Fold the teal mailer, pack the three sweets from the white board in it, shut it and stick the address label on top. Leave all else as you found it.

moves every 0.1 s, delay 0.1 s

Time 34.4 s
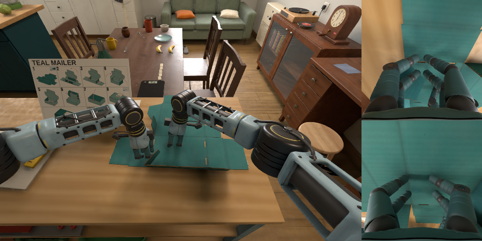C547 R493646357481598503497502400038t519467630i519521628m481531631r481469630e552578299 L469641337508600500501500600006t519511631i519489631m481490631r481511631e403573291 E500547

L538510478500500507500
L520503487500500503500m500499500
L499493499500500500500
L475479509500500495500
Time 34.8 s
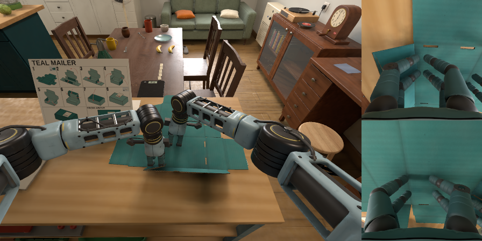C547 R492646357481598503497502400038t519467630i519521628m481531631r481469630e552578299 L478642331501600500502500600006t519511631i519489631m481490631r481511631e411575295 E500547

L460467513500500492500m500498500
L457456511500500491500
L459452509499500493500t500495500i500504500m500504500r500495500
L458463512499500497500
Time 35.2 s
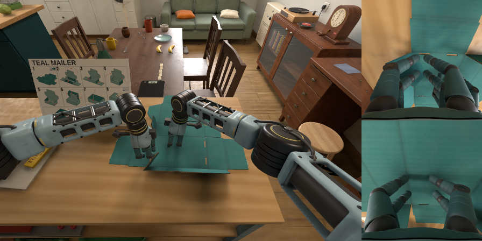C547 R493646357481598503497502400038t519467630i519521628m481531631r481469630e552578299 L468633335509600501502499600006t519511631i519489631m481489631r481511631e403571291 E500547

L454480518499501502500t500495500i500505500r500495500e482485489
L447499524500501506500t500497500i500505500m500504500r500496500
L440511527500502509500t500496498i500506497m500507497r500493497
L436518528500502510500t500485492i500521488m500522488r500478488
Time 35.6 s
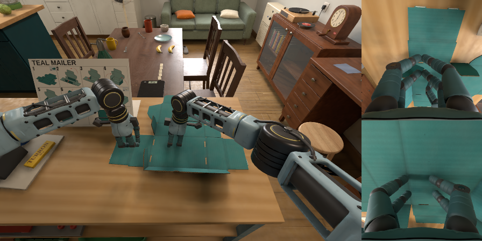C547 R493646357481598503497502400038t519467630i519521628m481531631r481469630e552578299 L451627341506600500503500600000t519506631i519493631m481493631r481506632e395566286 E500547

L435521528500502510500t500489495i500515492m500516492r500485492
L437525525500501509500t500497499i500504498m500505498r500495498
L442529520500501507500t500498499r500496498
L451535513501501505500i500504498m500504498
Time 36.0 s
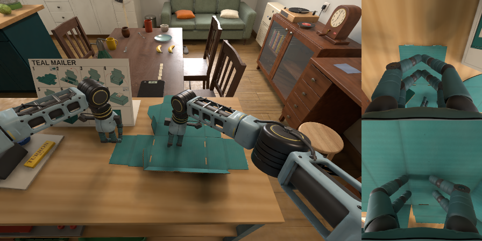C547 R493646357481598503497502400038t519467630i519521628m481531631r481469630e552578299 L434633348498600500504500600000t519505631i519493631m481494631r481506631e394567285 E500547

L462538508i500504498
L477538503501500502500
L490534501t500498499r500496498
L498524500e504506502
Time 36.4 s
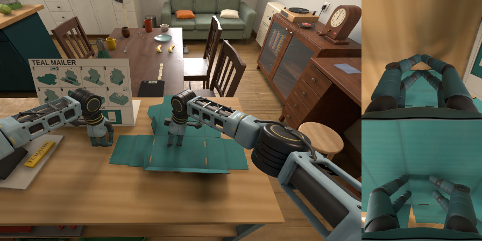C547 R493646357481598503497502400038t519467630i519521628m481531631r481469630e553578299 L422645351495600500505500600000t519505631i519493631m481493631r481506631e394571284 E500547

hold
Lm500504498
hold
hold
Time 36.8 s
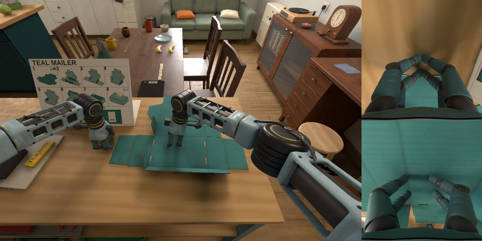C547 R493646357481598503497502400038t519467630i519521628m481531631r481469630e552578299 L422647351495600501505500600000t519506631i519493631m481494630r481506630e394571285 E500547

hold
L504504501
L507504500m500503498r500497498
L510503500
L512503500t500498499i500503499m500503499
hold
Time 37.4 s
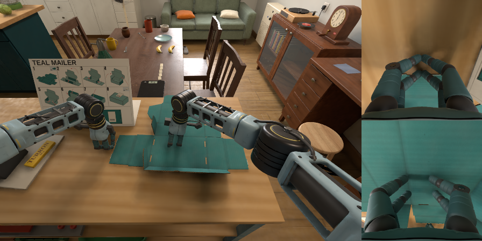C547 R493646357481598503497502400038t519467630i519521628m481531631r481469630e552578299 L423647351495600501505500600000t519506631i519493631m481494630r481506630e395571285 E500547

L507501500
L506496500
L508489500m500502499r500497499
L511480500r500497499
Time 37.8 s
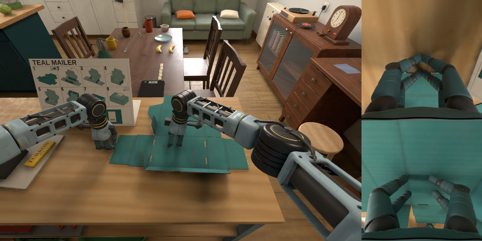C547 R493646357482598503497502400038t519467630i519521628m481531631r481469630e553578299 L425647351494600500505500600000t519506631i519493631m481494630r481506630e396571285 E500547

L515471500
L521464500
L526459500r500498499
L531457499
